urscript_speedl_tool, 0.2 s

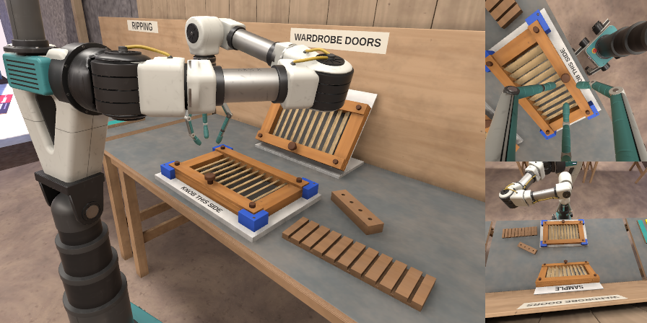R -101 342 892, 0 100 0, -95 0 30, 50, tips 0 -31 199, 27 15 200, -27 16 199. Base. Camera 549, 0 42 91, 100 0 0

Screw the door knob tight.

halt
